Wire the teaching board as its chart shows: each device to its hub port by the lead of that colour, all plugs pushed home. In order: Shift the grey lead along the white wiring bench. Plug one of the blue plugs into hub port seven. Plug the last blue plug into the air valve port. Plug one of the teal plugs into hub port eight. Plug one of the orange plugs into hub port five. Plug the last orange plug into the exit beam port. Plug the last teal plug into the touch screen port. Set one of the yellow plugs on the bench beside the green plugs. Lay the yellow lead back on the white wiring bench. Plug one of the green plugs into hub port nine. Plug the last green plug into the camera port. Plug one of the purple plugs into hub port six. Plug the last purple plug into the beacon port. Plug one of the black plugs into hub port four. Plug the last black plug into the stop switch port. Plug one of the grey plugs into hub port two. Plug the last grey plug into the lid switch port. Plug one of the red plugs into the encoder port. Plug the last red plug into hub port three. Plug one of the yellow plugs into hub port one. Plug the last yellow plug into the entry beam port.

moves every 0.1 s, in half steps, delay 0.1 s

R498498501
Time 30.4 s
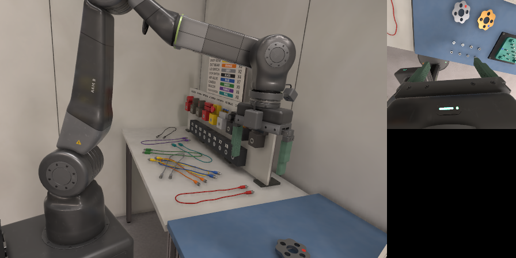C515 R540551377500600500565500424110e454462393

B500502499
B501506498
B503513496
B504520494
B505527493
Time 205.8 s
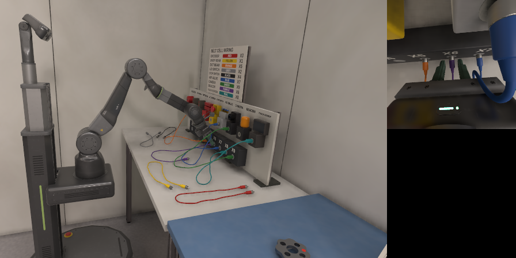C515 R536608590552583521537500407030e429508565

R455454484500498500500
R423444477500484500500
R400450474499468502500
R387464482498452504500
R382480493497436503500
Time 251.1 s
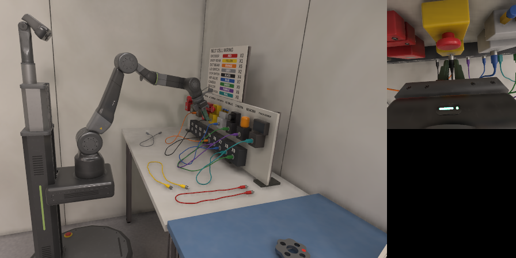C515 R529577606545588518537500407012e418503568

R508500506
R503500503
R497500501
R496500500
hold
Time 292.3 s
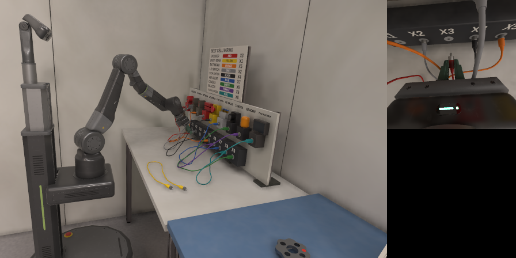C515 R508608634551583521538500408012e415506582

R508504507
hold
hold
hold
hold
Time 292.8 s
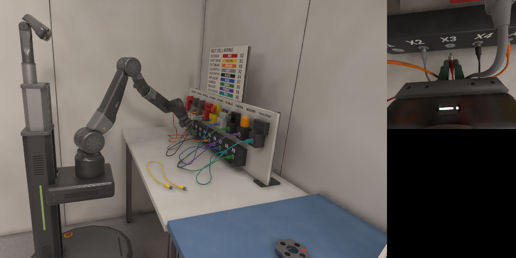C515 R510609636552583521538500407012e416507583

hold
hold
R499498497
hold
hold
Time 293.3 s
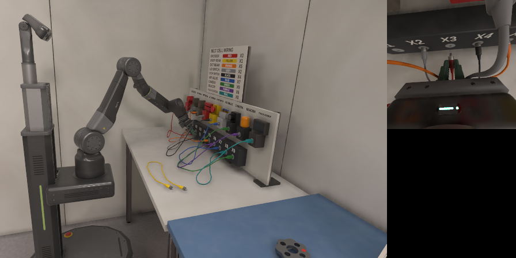C515 R510609636552583521538500407012e416507583

R509500504
R521500506
R523500507
R519498506
R516498504
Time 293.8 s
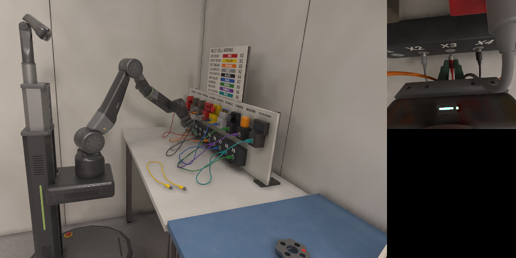C515 R514609637552583521538500407012e419509585

R516498504
R519498506
R523500507
hold
hold
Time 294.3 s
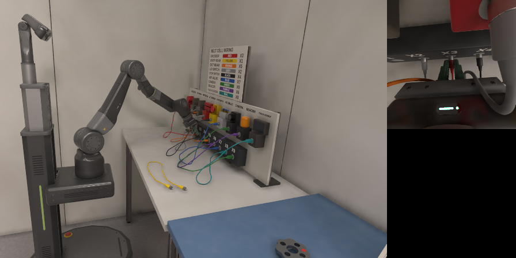C515 R516609638551584521538500407012e421511586

R506500500
R501500498
R499500497
hold
hold
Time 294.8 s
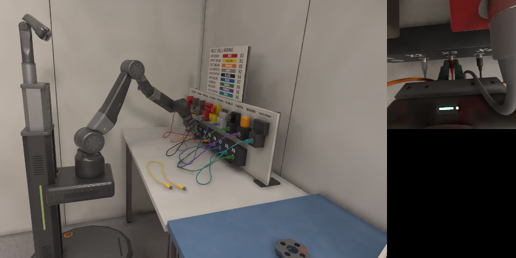C515 R516609638552583521538500407012e420510586

R501498498498500499518
hold
hold
hold
R499500497
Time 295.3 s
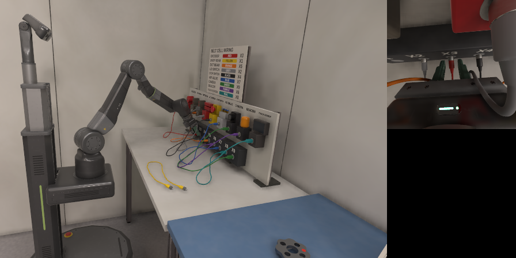C515 R517609638552583521538499407030e421510586

hold
hold
hold
R478476491
R456452482
R428438470502504501500
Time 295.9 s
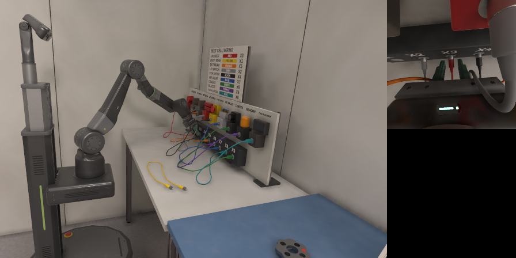C515 R514606637552583521538499407030e416507582

R407438462502508501500
R394438452500512500500
R392444443499516502500
R406450423498520504500
R427458399498522504500
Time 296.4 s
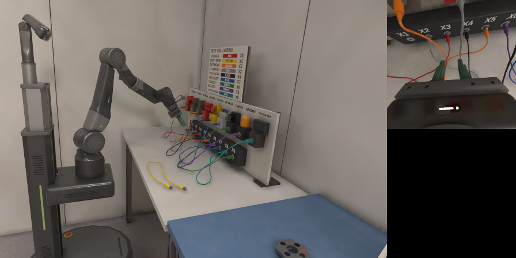C515 R488590624554583516528500404030e392495563

R461470378499524502500
R492480367499524502500
R515490363499526502500
R524496363499528502500
R528500364498530504500
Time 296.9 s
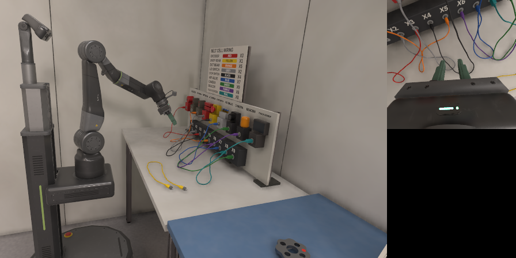C515 R482584594554584505508501400030e381492549

R530502363498530504500
R532506364499530502500
R530510363499530502500
R530512363497528501500
R528512364497528501500
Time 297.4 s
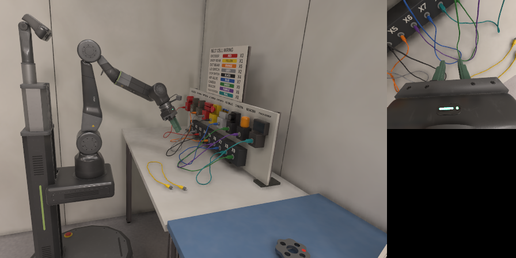C515 R490585553551585490479501402030e381492547

R526516364499530502500
R524520363499528502500
R519524363499526502500
R515528363500526500500
R512536365500524500500
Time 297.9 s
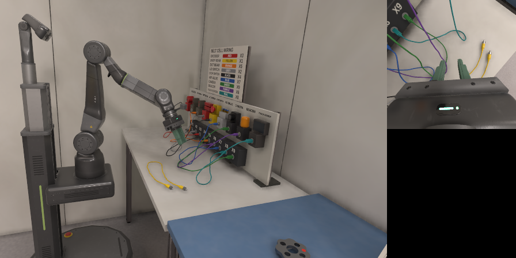C515 R496591516545586478455501411030e394493544

R511542368497522501500
R505552381497518501500
R502562399500516500500
R500564431500512500500
R500556463498508499500
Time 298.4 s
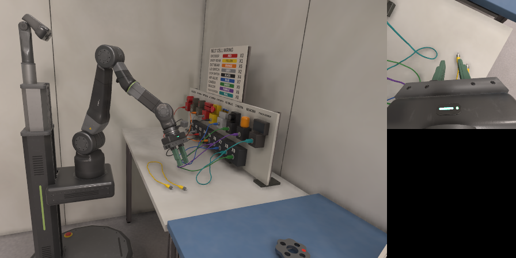C515 R498603487541587472441501419030e408497537

R497532486
R497510497
hold
hold
hold
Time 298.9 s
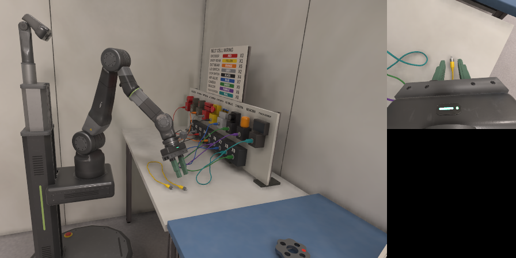C515 R498611482540586469438501421030e415500533

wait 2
R497500503
hold
R499498502
hold
R500502500
R500520500497502497500
R501538498492504494500
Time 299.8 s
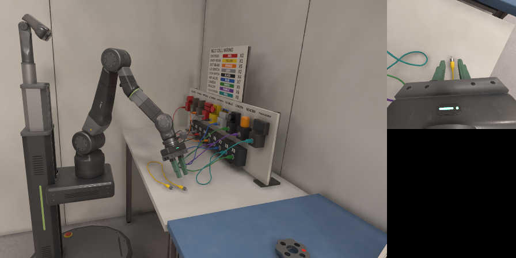C515 R498612482540586469438501421030e415500533

R500546500492502494500
R501546503496500494500
R498538504
R498526504501500498470
R498512504
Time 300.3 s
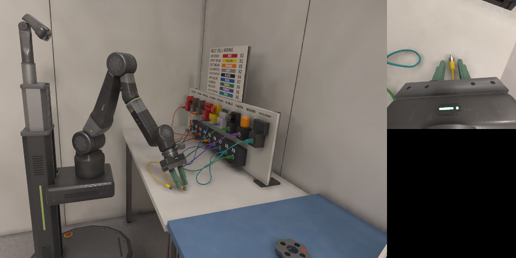C515 R499624482543583464437499423030e423504528

hold
R497498501
hold
hold
hold
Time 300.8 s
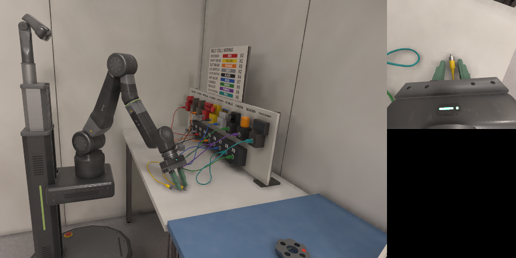C515 R499625482543583465437500423022e423505527

hold
hold
hold
R497470501
R498440504
R494416521
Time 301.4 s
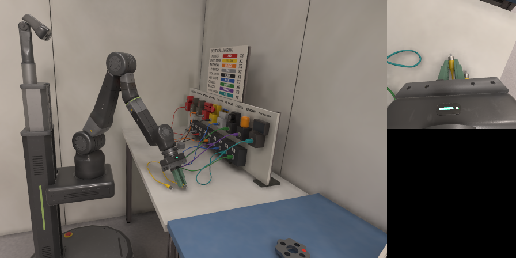C515 R499619482543583465437500422012e419502531

R487398536
R479390556
R473392576
R468406593
R465424607
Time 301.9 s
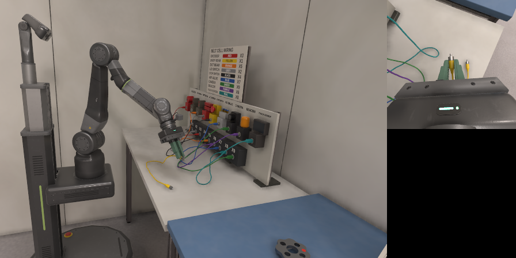C515 R494593497543583465437500422012e399495541

R460444618
R458460623
R457472627
R454482628
R452488627502496501500
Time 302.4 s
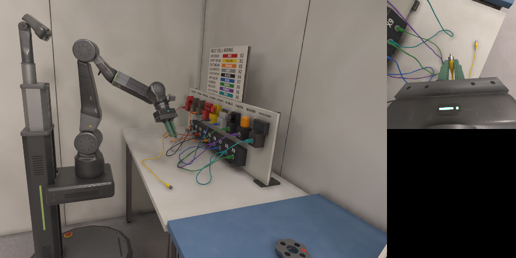C515 R483581529543583464437499423012e377492545

R452494627502492501500
R451498629502490501500
R451500629502488501500
R450502628502486501500
R450504628502484501500
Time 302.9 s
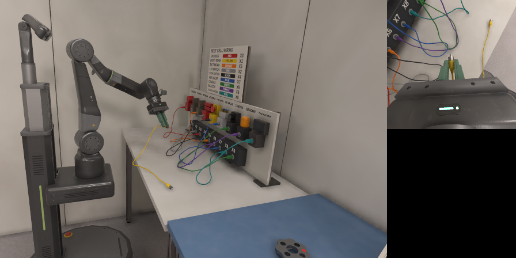C515 R469580565546583468444500417012e371492541

R448506626502482501500
R447506625502482501500
R446508627502482501500
R446508627502480501500
R444508626500480500500
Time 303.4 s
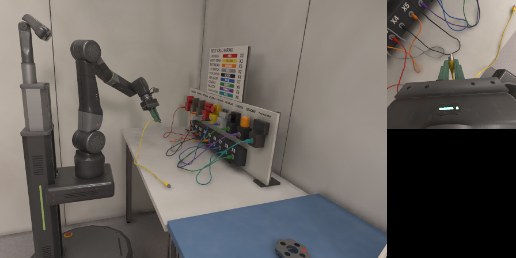C515 R454581599551583476458500409012e376492546

R444508626500478500500
R444510626502478501500
R443510624502478501500
R443510624502478501500
R444512626502476501500
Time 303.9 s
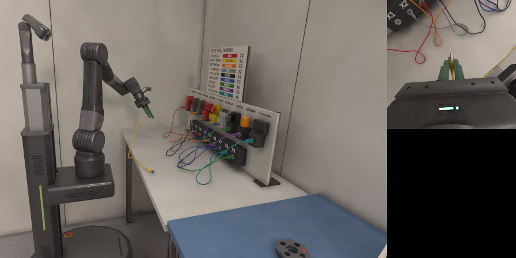C515 R437584636555583488479499402012e379494566

R445512624502476501500
R445512624502478501500
R450514622502478501500
R459518617503478499500
R487522594503480499500
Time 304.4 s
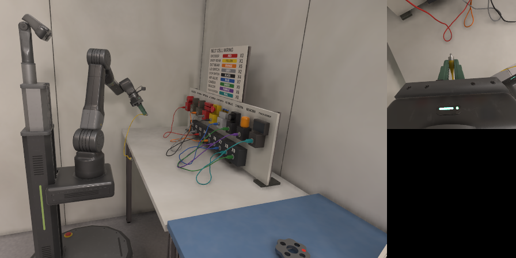C515 R423588670556583499500499400012e376501588

R521524565502482501500
R566520514502482501500
R598516467501480498500
R616512439501480498500
R619514436500482500500
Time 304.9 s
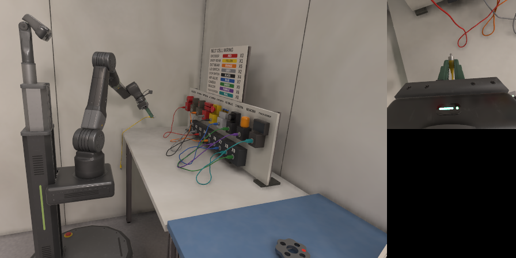C515 R442594671555583510518500402012e384502589

R623516447500484500500
R627518459501484498500
R629526475501484498500
R628532494501486498500
R618538512500488500500
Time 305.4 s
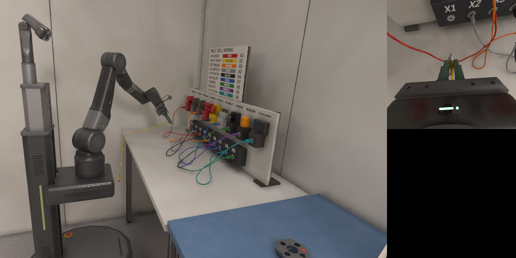C515 R476600663553583518532500405012e399504589

R605540524500490500500
R583536525501494498500
R558528522
R531516513
hold
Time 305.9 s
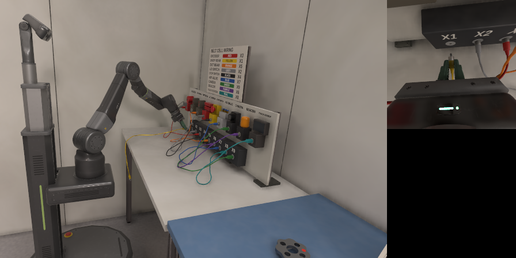C515 R496609668552583520537500407012e411513598

hold
hold
hold
hold
hold
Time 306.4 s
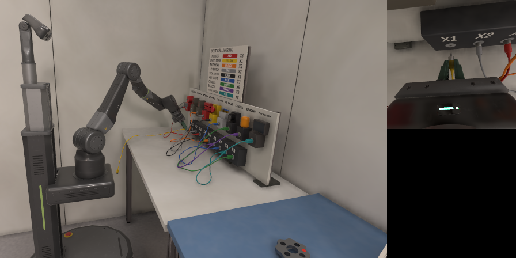C515 R497609668552583521537500407012e412514599

R500498496
hold
hold
hold
hold
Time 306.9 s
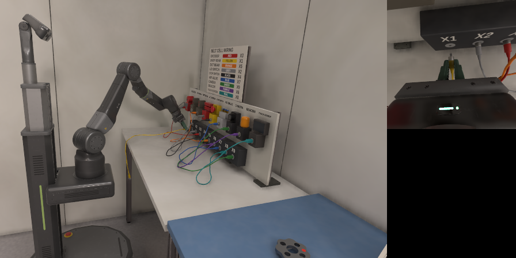C515 R497609668552583521537500407012e412514599

hold
hold
R512496503500498500500
R523494507
R523496507
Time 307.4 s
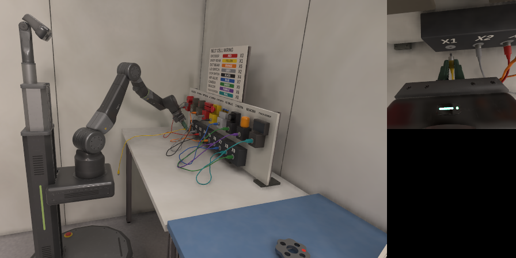C515 R499609669552583521538500407012e413515600

R517498505
R516498504
R516496504
R519498506
R521498506
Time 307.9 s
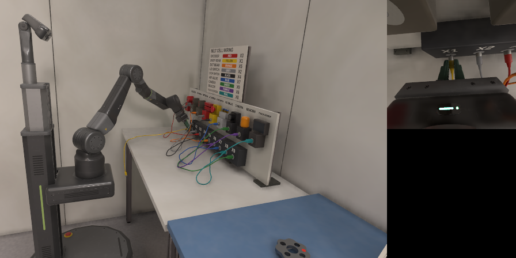C515 R503609670551584520538499407012e415517601

R519498508
R509498504
R504498502
R498498499
R497498497
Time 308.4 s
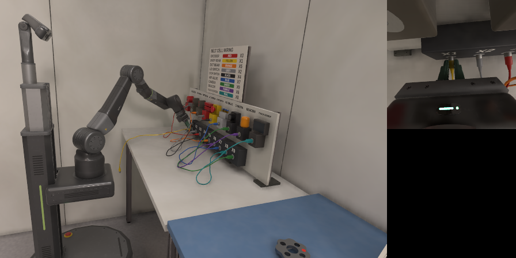C515 R504609671551583520538500407012e416517602

hold
hold
hold
hold
R497496497
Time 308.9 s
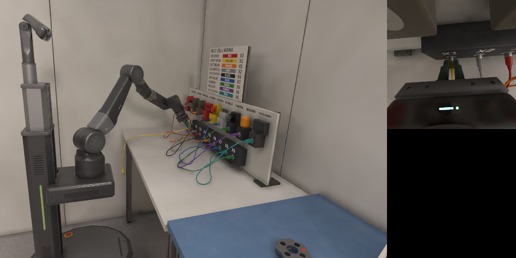C515 R504609671552583521538500407012e416517601

hold
hold
R497496497500500500518
hold
hold
